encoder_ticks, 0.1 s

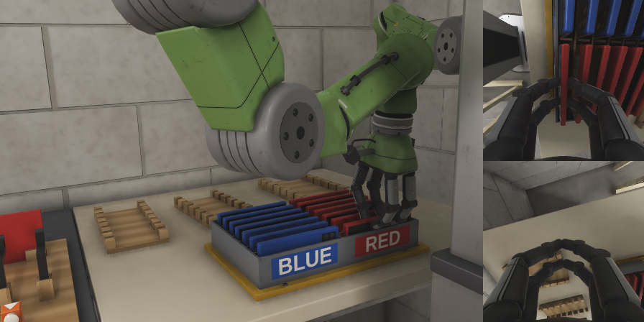R joints 19 -20 95 35 124 142 -62, 472 -334 171, 0 0 -100, -98 22 0, 0, tips 18 -7 143, 18 3 143, -18 5 143, -18 -5 143. L joints -71 -48 68 88 40 -132 -63, 208 -57 74, 15 0 -99, 99 1 15, 7, tips 18 12 147, 18 -11 146, -18 -11 147, -18 12 147. Torso joints 783. Base. Camera -315 432 317, 89 -41 -20, -42 -91 -4
2266,1824,3126,2446,3462,3669,1339,0,18,-7,143,18,3,143,-18,5,143,-18,-5,143,1245,1500,2826,3048,2505,542,1334,7,18,12,147,18,-11,146,-18,-11,147,-18,12,147,783,0,0,2048

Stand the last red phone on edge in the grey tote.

2266,1823,3128,2446,3462,3669,1339,0,18,-8,144,18,4,144,-18,6,144,-18,-5,144,1243,1499,2826,3049,2505,542,1335,9,18,13,146,18,-13,146,-18,-13,147,-18,13,146,783,0,0,2048
